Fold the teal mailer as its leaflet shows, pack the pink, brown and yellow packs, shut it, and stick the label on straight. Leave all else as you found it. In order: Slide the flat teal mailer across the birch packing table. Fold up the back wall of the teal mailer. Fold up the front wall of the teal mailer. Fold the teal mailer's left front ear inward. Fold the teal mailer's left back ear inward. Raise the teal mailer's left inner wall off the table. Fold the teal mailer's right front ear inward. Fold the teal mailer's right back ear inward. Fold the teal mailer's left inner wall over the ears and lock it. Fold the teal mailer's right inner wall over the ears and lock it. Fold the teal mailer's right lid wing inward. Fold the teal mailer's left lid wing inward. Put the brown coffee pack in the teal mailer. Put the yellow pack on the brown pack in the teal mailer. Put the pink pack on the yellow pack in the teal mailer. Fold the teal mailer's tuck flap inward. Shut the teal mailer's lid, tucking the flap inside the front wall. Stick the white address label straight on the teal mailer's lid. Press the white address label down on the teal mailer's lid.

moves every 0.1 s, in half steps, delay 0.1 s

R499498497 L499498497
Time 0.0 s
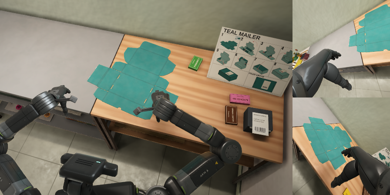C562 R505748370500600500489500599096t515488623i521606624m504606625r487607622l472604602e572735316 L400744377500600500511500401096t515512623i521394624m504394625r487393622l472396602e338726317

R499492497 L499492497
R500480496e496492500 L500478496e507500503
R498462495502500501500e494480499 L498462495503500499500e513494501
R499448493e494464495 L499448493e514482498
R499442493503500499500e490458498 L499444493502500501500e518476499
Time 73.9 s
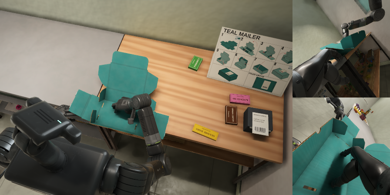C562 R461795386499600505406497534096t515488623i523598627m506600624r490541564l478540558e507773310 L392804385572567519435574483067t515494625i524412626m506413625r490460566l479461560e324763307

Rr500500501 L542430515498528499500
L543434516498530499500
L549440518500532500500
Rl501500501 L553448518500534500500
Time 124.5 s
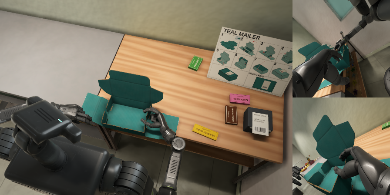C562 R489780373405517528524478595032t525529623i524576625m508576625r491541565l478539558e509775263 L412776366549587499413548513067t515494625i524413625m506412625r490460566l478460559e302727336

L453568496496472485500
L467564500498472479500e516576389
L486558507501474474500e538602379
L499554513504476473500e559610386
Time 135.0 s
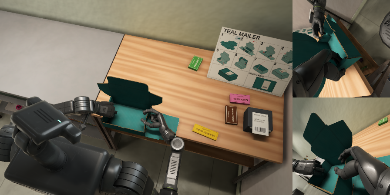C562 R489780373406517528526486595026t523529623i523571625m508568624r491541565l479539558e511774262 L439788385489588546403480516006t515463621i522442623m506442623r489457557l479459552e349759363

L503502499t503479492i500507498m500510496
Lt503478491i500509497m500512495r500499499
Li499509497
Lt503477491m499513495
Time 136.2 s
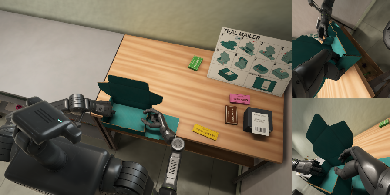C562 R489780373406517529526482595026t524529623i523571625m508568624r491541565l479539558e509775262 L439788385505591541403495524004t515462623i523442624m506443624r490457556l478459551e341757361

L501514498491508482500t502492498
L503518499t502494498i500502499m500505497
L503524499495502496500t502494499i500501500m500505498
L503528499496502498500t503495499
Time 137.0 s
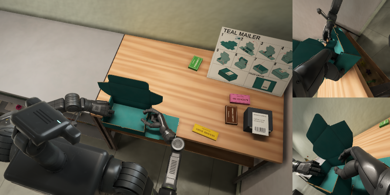C562 R489780373406517529526482595026t524529623i523571625m508569624r491541565l479539558e509775263 L439789385518591538404507528005t513462622i523442624m506443624r490457556l478459551e335755357

hold
hold
Lm500502499
hold
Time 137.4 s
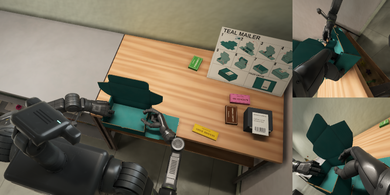C562 R489780373406517529526482595026t524529623i523571625m508569624r491541565l479539558e509775263 L439789385518591538404507528005t513463622i523442624m506443624r490456556l478459551e335755357

L503532499
hold
hold
hold
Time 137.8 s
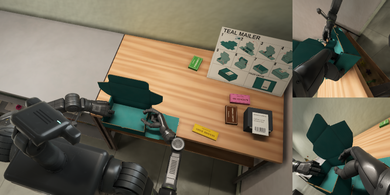C562 R489780373406517529526482595026t524529623i523571625m508569624r491541565l479539558e509775263 L439789385518591538404507528005t513463622i523442624m506443623r490456556l478459551e335755357

hold
hold
hold
hold
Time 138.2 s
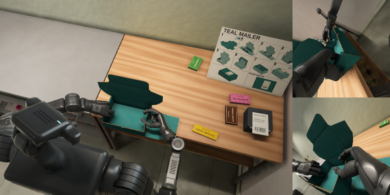C562 R489780373406517529526482595026t524529623i523571625m508569624r491541565l479539558e509775263 L439789385518591538404507528005t513463622i523442624m506443623r490456556l478459551e335755357

hold
L503532499
L503534499
L503536499
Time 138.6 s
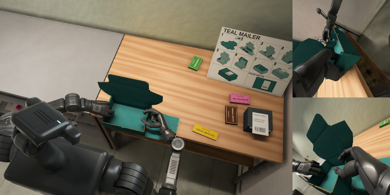C562 R489780373406517529526482595026t524529623i523571625m508569624r491541565l479539558e509775263 L439789385518591538404507528005t513463622i523443624m506443623r490456556l478459551e335755357

L503538499
hold
hold
hold
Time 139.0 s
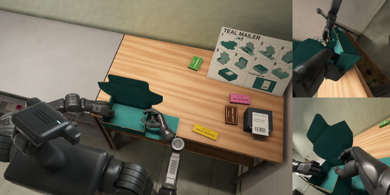C562 R489780373406517529526482595026t524529623i523571625m508569624r491541565l479539558e509775263 L439789385518591538404507528005t513463622i523443624m506443623r490456556l478459551e335755357

Lt502497500m500501500
Lt500499500m500501500
L502538501t500499500m500501500
Lt500499500m500500499
L500538500m500499500r500500501
Lm500499500
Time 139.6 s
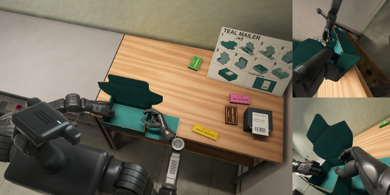C562 R489780373406517529526482595025t524530623i523571625m508569624r491541565l479539558e509775263 L440789385518591538404507529007t512465622i523443624m506443623r490456555l478459551e335755357

hold
Lt501496500
Lm500501500r500500502
Lt502495499
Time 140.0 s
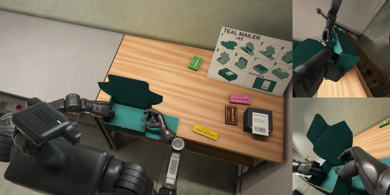C562 R489780373406517529526482595025t523530623i523571625m508569624r491541565l479539558e509775263 L440790385518590538404507529007t512465622i523443624m506443623r490456555l478459551e335755357

R504516502t492492501i500501500m499503501 L498534499t502498499i500496500m500497500
R506500501t492488502i500505501m499507502l500500501 L498526499t502507501i500489501m500488501r500500504l500501502
R512482499498500499500t492482502i500511501m500514501r500500501e515490487 L499520497t504517502i501483502m500482502r500502508l500501503
R516472494503500495500t493477501i500515500m500516500e520486485 L500512496t504527502i501480502m500480502r500503512l501503504
R519466487510498489500t495480500m499513500e519486482 L500504496495502502500t502525501i500480501m500480501r500502510l501501505
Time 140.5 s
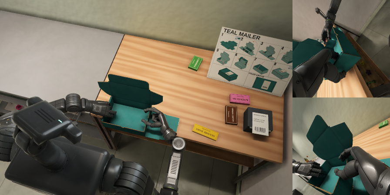C562 R491778373406518529526483595044t518520625i523579626m508578626r491541565l479539559e511774262 L440790384518591538404507529032t515476624i524430625m506429625r490457557l478460553e335755357

R527474480515498483500 L500492496t500520500i500481500m500481500r500502511
R534480474520498476500t499497500m499503500 L500480496t499510500r500500511l500499503
R538490471522496471500 L503458497497500501500r500499510l501500502
R537494467524496467500t500501500 L504438500496498500500r500500502
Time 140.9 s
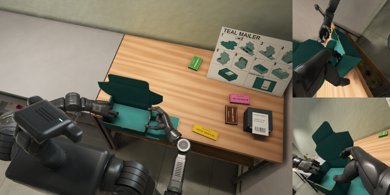C562 R496774369409527530522470593067t515505625i523587625m507587625r491541566l479539559e514772259 L440787383518592536405507529076t515499624i524408626m506408625r490460570l478460558e335755358

R537498467524496467500 L513428501493496501500i500499500m500499500r500501497
R536502466524496467500 L522432501488492503500r500502496l500500501
R532506469524494467500 L538452500480488506500r500501497
R530510468525494465500 L550470501473482510500r500500498
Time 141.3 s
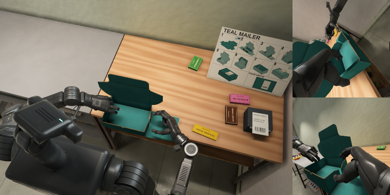C562 R504774362415541534511452587067t515506624i523587625m507588625r491541566l479539559e514770255 L443774383516594531404508525078t515500624i524407626m506407625r490461569l479461559e339752363

R528512469525496465500 L559488501468480512500
R526512468525496465500 L561496502468478512500r500499499
R524510467525496465500 L555510501469480510500r500499499
R524512467524494467500 L547526502473482510500
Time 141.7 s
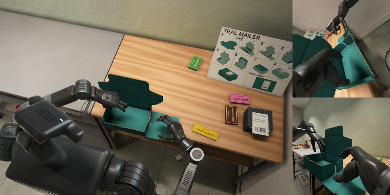C562 R509777356425554539495437577067t515506624i523587625m507588625r491541566l479539559e513769252 L454772383506599513401504511078t515500624i524407626m506407625r490461568l479461560e354754370

R524512467524494467500 L534550503480486506500r500499499
R523512469524496467500 L522570501487490505500
R521512468525496465500 L509580500r500500499
R522514466525496465500 L502578501
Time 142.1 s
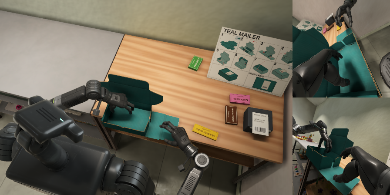C562 R515779350437562547478428566067t515506624i523587625m507588625r491541566l479539559e512769250 L460782382500600501400500502078t515500624i524407626m506407625r490460567l479461560e363757370

R522516462523496469500 L499566502
R523522455520496472500 L499552502
R519534445515496478500 L499538502
R516548437509498485500 L498530499
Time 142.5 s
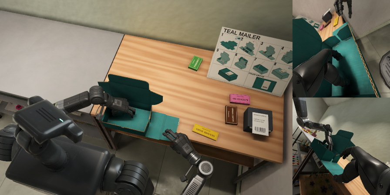C562 R520783342449566555461425554067t515506624i523587625m507588625r491541566l479539559e509768246 L460794382500600500400500502078t515500624i524407626m506407625r490460566l479461560e363761366

R513566440 L496524500
R508584453
R506600477500498500500 L495524502497500501500m500497501
R503610499e505516533 Lt501498501
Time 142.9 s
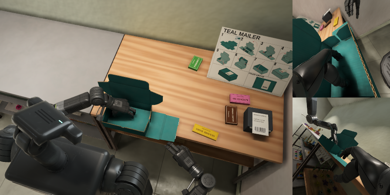C562 R522797331452566557458425551067t515506624i523587625m507588625r491541566l479539559e505768243 L461794382501600501400501502078t514501624i524407626m506409625r490460566l479461560e363761365

R502604523 Lt501497501m501496501
R503592541 Li500499499
R505566566
R505540579 Lt501496500m500495501
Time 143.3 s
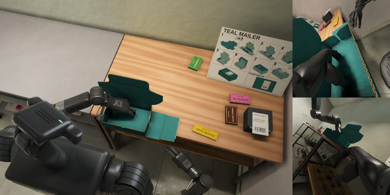C562 R523816335451566557457425550067t515506624i523587625m507588625r491541566l479539559e506772252 L461794382501600501400501502078t515502624i524407625m507409625r490460566l479461560e363761365

R505518562 Lm500494501
R502506529 Lt501495500
Li500500501m500493502
hold
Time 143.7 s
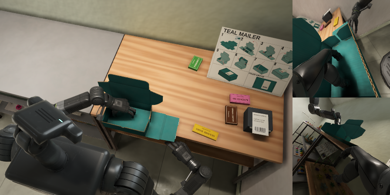C562 R524820345452566557457425551067t515506624i523587625m507588625r491541566l479539559e509774262 L461794382501600501400501502079t515501624i524406625m507408625r490460566l479461560e363761365

Lt501494501
R496484505t500504500i500495500m500495500 Lm500493501
R492458507500496500500t501507500i500496500m500496500
R488436512500492500500t500501500i500498500m500498500 Lm499492501
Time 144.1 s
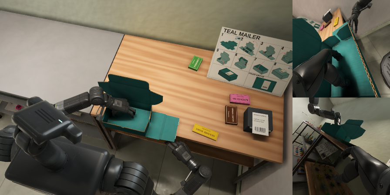C562 R523818345452567557457425551063t515508625i523585625m507585625r491541566l479539559e509774262 L461794382502600501400502502079t515501624i524406626m507408625r490460566l479461560e363761365

R487426514500488500500t500503500i500498500m500498500 Lt501494501
R485426517500488500500t499500500i500499500m500499500 Lm499492501
R483428518500486500500t500501500 Lt501494501
R480428524500482500500 Lm500491501
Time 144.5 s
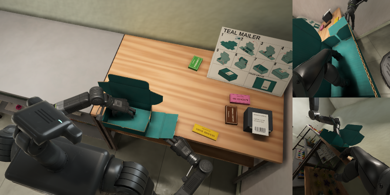C562 R520805347448567553453426547057t515511625i523583625m507582625r491541566l479539559e510773259 L461794382501600501400501502078t515501624i524406626m506408625r490460566l479461560e363761365

R479430526499478502500e534490512 Lt501493501
R477432531499476502500
R475436535500474500500
R473440540500472500500m499501500 Lm499490501
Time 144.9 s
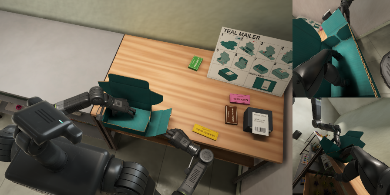C562 R516792351441567545447425541057t515511625i523583625m507582625r491541566l479539559e515771261 L461794382501600501400501502078t515500624i524406626m506408625r490460566l479461560e363761365

R469444543500468500500
R465452548500468500500
R459458550500468500500m500502500
R453466549500468500500
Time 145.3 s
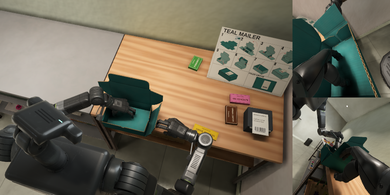C562 R509781359433567532440426529057t515511625i523583625m506582625r491541566l479539559e522770271 L461794382501600501400501502079t515500624i524406626m506407625r490460566l479461560e363761365

R447470544500470500500m500502500 Lm500491501
R453478535500478500500 Lt501492502
R473488520i501502500m501500500
R491496509500496500500 Lt500493501m500499501
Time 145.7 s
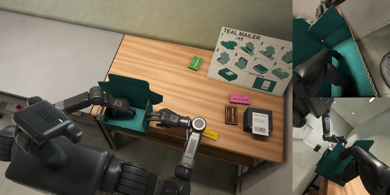C562 R500776365428567520435426517057t515511625i523581625m506583625r491541566l479539559e525770284 L461794382501600501400501502080t515500625i524406626m506404625r490460566l479461560e363761365

Ri501503500 Lt500490500i500503500m500504500r500500498l500500498
Ri500504500 L496526500t500484500i499506501m500508500r500500497
R497500503 Lt501478500i499508501m500510500r500500497l501500497
R481496507505500498500 Lt501480500i499506500m500508500r500500497
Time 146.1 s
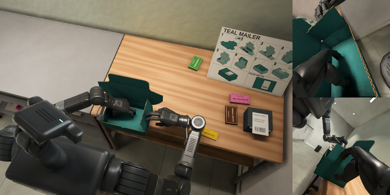C562 R500776366428567519435426517057t515511625i524581625m507583625r491541566l479539559e525770286 L461794382501600501400501502078t515501624i524408626m506406625r490460564l479461558e363761365

R466494511512500492500i500504501 Lt501485500i500505500m500504500r500500497l501499498
R459494512517502488500 Lt500492500i500503500r500500497l501500498
R462498511519502482500i501505501 Lt500497500i500501500m500498500r500500497l500500498
R469504510516502479500 Lt500500501i501500500l500500498
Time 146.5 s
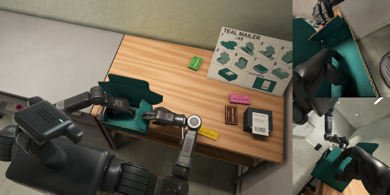C562 R495775367432569525432428511058t515511625i524583626m507583625r491541566l479539559e523771285 L461794382501600501400501502068t515494624i523410626m506412625r490460561l479460555e363761366

R476510509516504474500 Lt500501501i500499500m500497501r500499499
R481514509514506469500i500501499 Lt500502501m500497501r500498500l500499500
R483516508515508467500 Lt500503500i500498500r500499501l500500501
R486518507513508466500i500499499 Lm500497500r500500502l500500502
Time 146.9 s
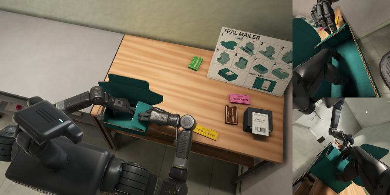C562 R491777368445576535420440506059t515511625i524586626m507583625r491541566l479539559e521772283 L461794382500600501400500502069t515494625i523410626m506411625r490459559l479460554e363761366

R489520506512508468500 Lt500504499m500496500r500500503l500501503
R489522506514510469500i500498500 Lt500504500i500497500
R488522508513510471500i499497500 Lr500500502
R490516507509506480500 Lr500500502l501500501
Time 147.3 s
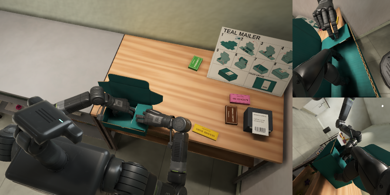C562 R490781369464582545410457506059t515511625i524585625m507583625r491541566l479539559e521772279 L461794382501600501400501502071t515495624i523410626m506409625r490459562l478461557e363761366

Ri499497501 Ll501500501
hold
Ll500500501
Ri500498500
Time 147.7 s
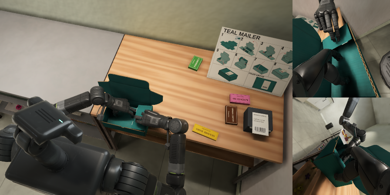C562 R489782370470583548407463506058t515511625i523583626m507583625r491541566l479539559e520772277 L461794382500600501400500502071t515494625i523409626m506408625r491459564l479461558e363761366

Lr500501501
R500504504498504495500t500505500i501500500m500494500
R500506509496510485500t500511500i500501500m500489500
R499510511494512475500t500511500i500501500m500488500
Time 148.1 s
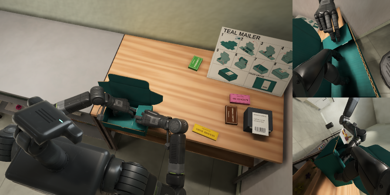C562 R489783370472583548407464508054t515513625i524583626m507580625r491541566l479539559e520772277 L461794382500600501400500502071t515494625i523409626m506408625r491460565l479461558e363761366

R499510511493514472500t500503500i499496500m499500500
R498512508491514472500t500502499i500495500m499502499r500500499l500500499
R497514507491514472500r500500498l500500498
R498514508491514472500t500505499i500493499m500496499
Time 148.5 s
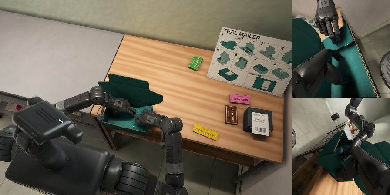C562 R490784371489588546403480516046t515519625i524582626m506577625r491541565l479539559e522771277 L461794382500600501400500502071t515495625i523409626m506408625r491460565l479461558e363761366

R501512507493514472500r499500498
R501510507493514472500t500504500i499496500
R501510507492514470500t500504500i499496500m500497500l501500499
R500510509493514472500i499496500
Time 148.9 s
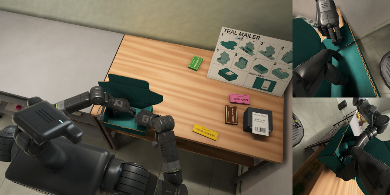C562 R491787371511591541403501526037t515523624i524576625m506573624r490541563l478539557e522771279 L461794382500600501400500502071t515494625i523409626m506408625r491460565l479461558e364761366

R498510508492514474500t500503499i499496500m500497500
R498510508494512475500t500503499i499496500
R497510507494512475500t500504499m500498500
R497508505496510480500t501505499i500498500m500498500r500500499
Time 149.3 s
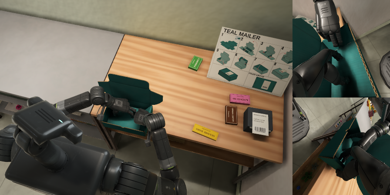C562 R491788371530589535408518533030t515526623i523572624m506570624r490541563l479539557e521772284 L461794382500600501400500502071t515494625i523409626m506408625r491460565l479461558e364761366

Rt501506499i500498500m500497499l500500499
R500504504t501508499r500501498l500501498
Rt501509499i500498501m500497500r500501498
Rt501510498i500497500m500497500r500501498l500501498
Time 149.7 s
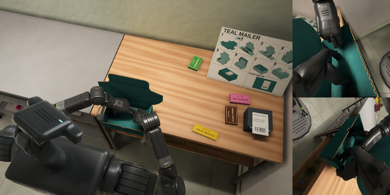C562 R491788371537587533410524537027t515527623i524570624m506568624r490541561l478540555e520772286 L461794382500600501400500502071t515494625i523409626m506408625r491460565l479461558e364761366

Rt501511498i499496500m500496500r500501497l500501498
Rt501512497i499495499m500495499l500501498
R503502503497498501500t501514497
R506502501t502516496i499494499m500493498l501500500e500502496
